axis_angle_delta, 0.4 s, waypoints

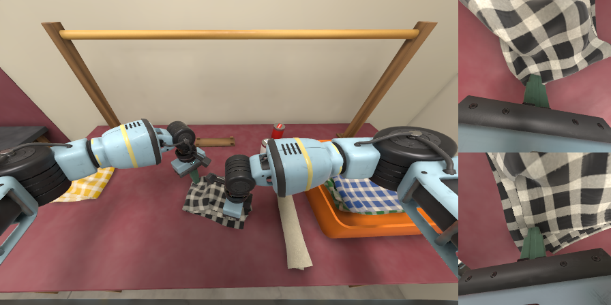R 417 -15 816, 1 4 -100, 96 -26 0, 0. L 543 130 817, -10 -9 -99, -69 72 0, 0. Base. Head 0 45. Camera 195 0 1314, 71 0 -70, 0 -100 0

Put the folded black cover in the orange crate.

right position: -0.3 -1.2 -0.2; rotation: -0.40 0.19 0.90 1.8
left position: 0.0 0.0 -0.3; rotation: 0.78 0.61 0.12 0.2
base: 0.0 0.0 0.0
